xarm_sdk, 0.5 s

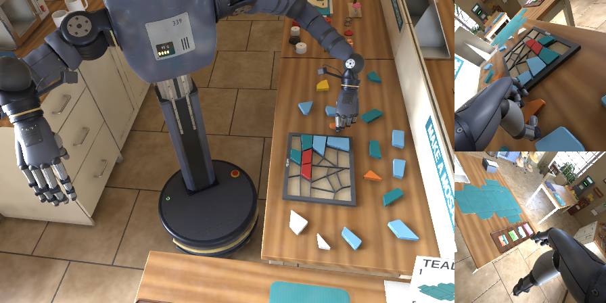R 480 -337 406, 0 0 -100, 100 0 0, 96, tips 15 -12 123, 21 106 124, 4 106 125, -13 107 122, -28 104 102. L 310 494 14, 1 -1 -100, -80 60 -2, 28, tips 16 -17 107, 16 -76 107, 6 -43 74, -10 -40 66, -21 -39 59. Base. Camera 1034 -128 978, -62 17 -76, 36 93 -9
right.set_servo_cartesian([480.4, -336.8, 405.6, 180.0, 0.0, 90.0])
right.set_gripper_position(850)
right.move_thumb(15.0, -12.0, 123.1)
right.move_index(21.1, 105.6, 124.2)
right.move_middle(4.0, 106.3, 125.3)
right.move_ring(-12.5, 106.7, 121.6)
right.move_little(-28.1, 104.4, 102.2)
left.set_servo_cartesian([310.1, 494.4, 14.4, -179.1, 0.0, -126.8])
left.set_gripper_position(245)
left.move_thumb(16.1, -17.0, 106.8)
left.move_index(16.3, -76.1, 107.4)
left.move_middle(6.3, -43.2, 74.1)
left.move_ring(-9.7, -40.1, 66.5)
left.move_little(-21.1, -38.7, 59.2)
base.move(0.0, 0.0, 0.0)

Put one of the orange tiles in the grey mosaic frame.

right.set_servo_cartesian([481.3, -336.5, 405.3, 180.0, 0.0, 90.0])
left.set_servo_cartesian([311.2, 494.0, -0.4, -179.1, 0.0, -126.8])
left.set_gripper_position(153)
left.move_thumb(16.6, -22.9, 106.5)
left.move_index(17.0, -66.3, 107.4)
left.move_middle(6.3, -43.3, 74.2)
left.move_ring(-9.7, -40.0, 66.4)
left.move_little(-20.8, -38.6, 59.3)
base.move(0.2, 0.0, 0.0)
